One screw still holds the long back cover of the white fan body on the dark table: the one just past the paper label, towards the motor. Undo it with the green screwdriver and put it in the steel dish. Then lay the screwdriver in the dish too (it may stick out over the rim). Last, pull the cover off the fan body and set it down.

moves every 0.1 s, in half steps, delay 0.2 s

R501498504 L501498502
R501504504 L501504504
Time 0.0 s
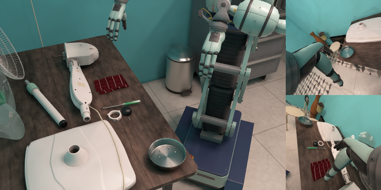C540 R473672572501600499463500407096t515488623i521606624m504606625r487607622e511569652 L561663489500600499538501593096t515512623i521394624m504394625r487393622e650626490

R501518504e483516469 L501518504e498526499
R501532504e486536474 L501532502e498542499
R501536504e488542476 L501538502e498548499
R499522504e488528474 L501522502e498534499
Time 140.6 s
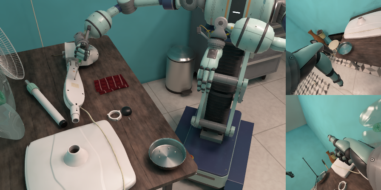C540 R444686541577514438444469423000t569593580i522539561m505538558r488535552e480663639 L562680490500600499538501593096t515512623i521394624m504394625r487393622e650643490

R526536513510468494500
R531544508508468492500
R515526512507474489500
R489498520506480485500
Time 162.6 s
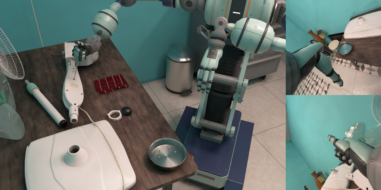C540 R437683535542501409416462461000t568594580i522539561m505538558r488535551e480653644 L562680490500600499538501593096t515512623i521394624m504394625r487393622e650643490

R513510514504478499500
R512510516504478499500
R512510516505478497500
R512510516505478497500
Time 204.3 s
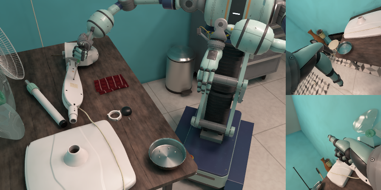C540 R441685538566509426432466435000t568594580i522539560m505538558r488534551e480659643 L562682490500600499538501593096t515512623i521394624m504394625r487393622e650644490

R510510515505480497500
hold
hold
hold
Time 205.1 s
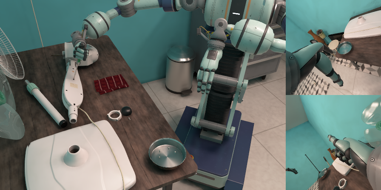C540 R444686542581516444449471419000t568594580i522539560m505538558r488534551e480666637 L562682490500600499538501593096t515512623i521394624m504394625r487393622e650644490

R514512516506478500500
hold
hold
hold
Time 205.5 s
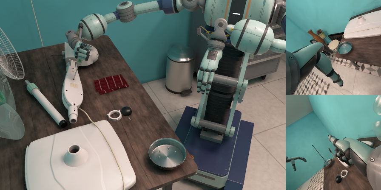C540 R446687545589521460465475410000t568594580i522539560m505538558r488534551e479669629 L562682489500600499538501593096t515512623i521394624m504394625r487393622e650644490

R513512514504486501500
R522518520509472506500
R525520523511466507500
R525520523511468507500
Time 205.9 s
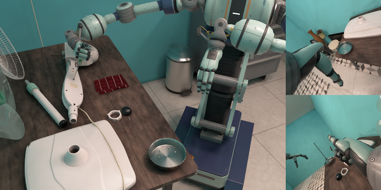C540 R447688547591524467472476407000t568594580i522539560m505538558r488534551e479670627 L562682490500600499538501593096t515512623i521394624m504394625r487393622e650644490

R518514517508478502500
hold
R509506506501496496500
hold
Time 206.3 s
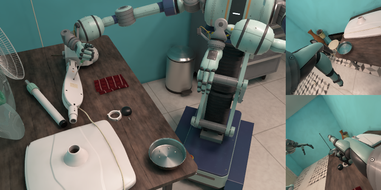C540 R450691550594531484490481402000t568594580i522539561m505538558r488534551e478670617 L562682490500600499538501593096t515512623i521394624m504394625r487393622e650644490

hold
R507498506
R502488507
R505484505499500496500
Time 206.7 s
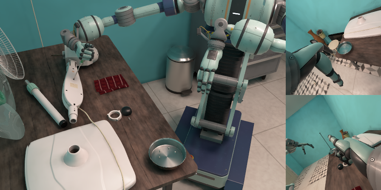C540 R450691551594532485491481402000t568594580i522539560m505538558r488534551e478670616 L562682490500600499538501593096t515512623i521394624m504394625r487393622e650644490

R510480503497506495500
R500474492490526491500
R487470480484546483500e505498567
R481476478481556485500
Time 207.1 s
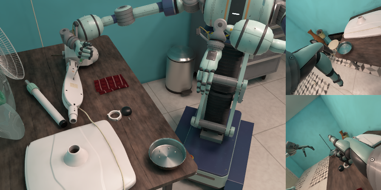C540 R449687549594528481486480403000t568594580i522539560m505538558r488534551e478669617 L561682489500600499538501593096t515512623i521394624m504394625r487393622e650644490

R482486481482556491500
R486490484483552495500
R490490485485552496500
R489490487485550496500
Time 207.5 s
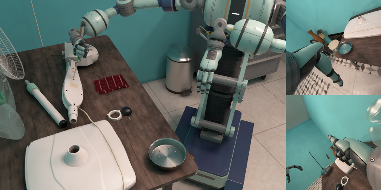C540 R444683542581514444449471419000t568594580i522539560m505538558r488534551e479664636 L561682490500600499538501593096t515512623i521394624m504394625r487393622e650645490

R488490491485548496500
R487490493484546498500
R486490492484546498500
R486490492484548498500
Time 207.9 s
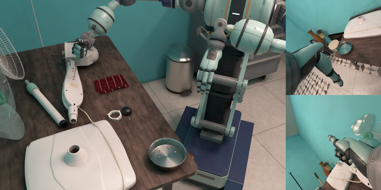C540 R439681537556504417423465447000t568594580i522539560m505538558r488534551e480652643 L561682490500600499538501593096t515512623i521394624m504394625r487393622e650645490

R481490495484550498500
R478490498482554497500
R475490500482556497500
R473488501482558497500
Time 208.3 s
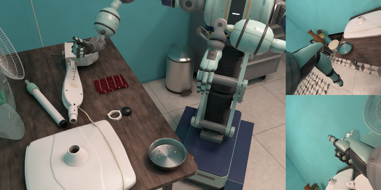C540 R433678535522492403409462483000t568594580i522539560m505538558r488534551e480648644 L561682489500600499538501593096t515512623i521394624m504394625r487393622e650645490

R467486508476568496500e508618479
R461486515472582495500
R458488526470594494500
R458486534468602496500
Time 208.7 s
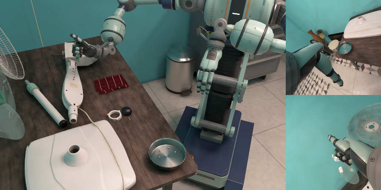C540 R424675535474476406412466533000t568594580i522539560m505538558r488534551e480659643 L561682490500600499538501593096t515512623i521394624m504394625r487393622e650645490

R464490542468604496500e541638345
R476492545468598496500e539588328
R486492544470590496500e535544329
R496494540476576496500
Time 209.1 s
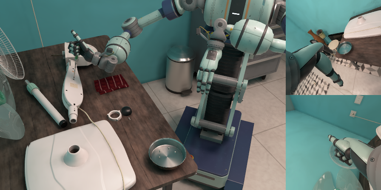C540 R413673544419462456458484590000t568594580i522539560m505538558r488534551e487690625 L561682489500600499538501593096t515512623i521394624m504394625r487393622e650645490

R501494537480564497500e530496361
R502496540482560497500e535482360
R506500533484552498500e532464370
R507502527486542498500e524448386
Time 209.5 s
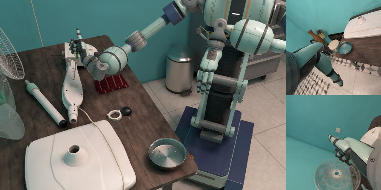C540 R410672555408462512512502599000t568594580i522539560m505538558r488534551e492695597 L561682490500600499538501593096t515512623i521394624m504394625r487393622e650645490

R510502525488536497500e516432401
R509502519492524498500
R507502512
R507502512
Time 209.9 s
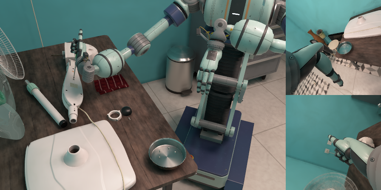C540 R411674560416467542541510590000t568594580i522539560m505538558r488534551e496689578 L561682489500600499538501593096t515512623i521394624m504394625r487393622e650645490

R507502512
hold
R508498510
hold
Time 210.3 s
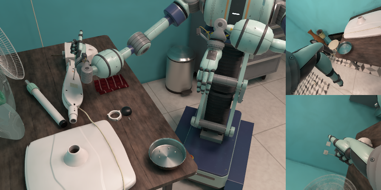C540 R411675560417467544543511590000t568594580i522539560m505538558r488534551e497686575 L561682490500600499538501593096t515512623i521394624m504394625r487393622e650645490

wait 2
R510496511
R510498511
hold
R508500510
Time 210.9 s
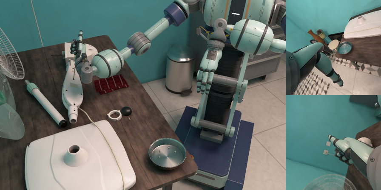C540 R411675560416467544543511590000t568594580i522539560m505538558r488534551e497686575 L561682489500600499538501593096t515512623i521394624m504394625r487393622e650645490

R508502510500502500500
hold
hold
hold
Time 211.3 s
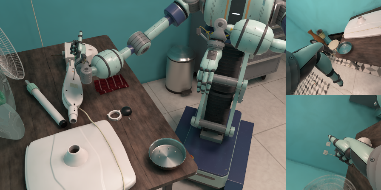C540 R411676560417467544544510589000t568594580i522539560m505538558r488534551e497684574 L561682490500600499538501593096t515512623i521394624m504394625r487393622e650645490

R507500512
R508502510499498502500
R508504508501494502500
R507506506503488503500
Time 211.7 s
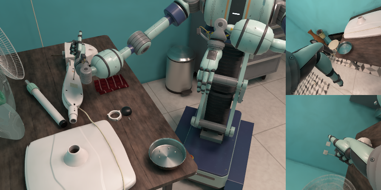C540 R410676560416467544543510590000t568594580i522539560m505538558r488534551e497683573 L562682490500600499538501593096t515512623i521394624m504394625r487393622e650645490

R504506499503482503500
R504506493507474504500
R502506484511464505500
R502506478513454505500
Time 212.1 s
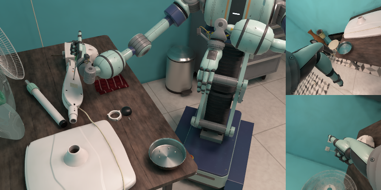C540 R410676558412466534533508594000t568594580i522539560m505538558r488534551e497690578 L562682490500600499538501593096t515512623i521394624m504394625r487393622e650645490

R503508474515448504500e502538563
R505508472517446505500e496528569
R509510473517444505500
R511510472515444504500
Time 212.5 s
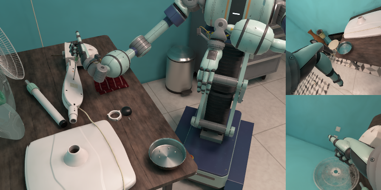C540 R410675551407462498499497600000t568594580i522539560m505538558r488534551e497701594 L562682490500600499538501593096t515512623i521394624m504394625r487393622e650645490

R513512474515444504500
R515514475515442504500
R516514477516442502500e481476572
R520516478516442502500e478464569
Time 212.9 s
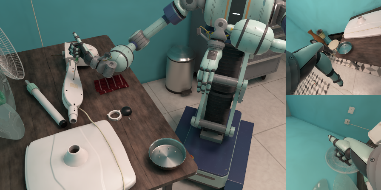C540 R413675544418462457461484590000t568594580i522539560m505538558r488535551e495704614 L562682490500600499538501593096t515512623i521394624m504394625r487393622e650645490

R521516483514444502500e480456561
R522518485515444500500
R523518490515444500500
R527518493515442500500
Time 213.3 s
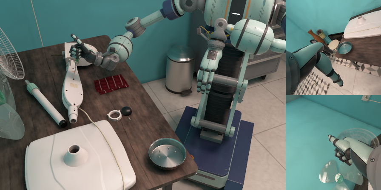C540 R418677537444469424429471564000t568594580i522539560m505538558r488535551e490694633 L562682490500600499538501593096t515512623i521394624m504394625r487393622e650645490

R527518499515442500500
R528518505513444497500e479428517
R526516511513446497500e480426505
R527516513515444498500e482432491
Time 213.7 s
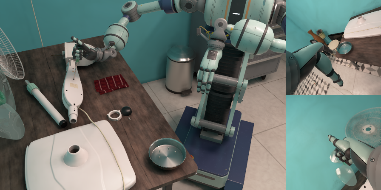C540 R425679534480481404411463526000t568594580i522539560m505538558r488535551e485676645 L562682490500600499538501593096t515512623i521394624m504394625r487393622e650645490

R529516516515442498500e489456487
R530514518515444498500
R524512519511452497500
R518510517509464496500
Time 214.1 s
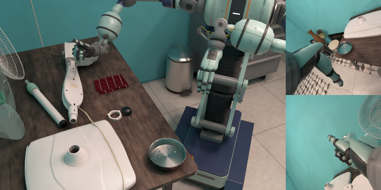C540 R433682534521494402410460483000t568594580i522539560m505538558r488535551e480654644 L562682489500600499538501593096t515512623i521394624m504394625r487393622e650644490

R513508514505478495500
hold
hold
hold
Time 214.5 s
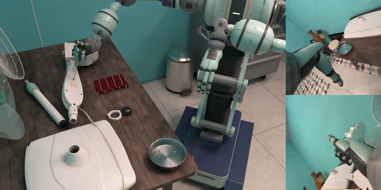C540 R436683535541501409416462461000t568594580i522539560m505538558r488534551e480652643 L562682490500600499538501593096t515512623i521394624m504394625r487393622e650644490

R512508516501486498500
R518510519505472497500
R517510521507468498500
R517510521507470498500
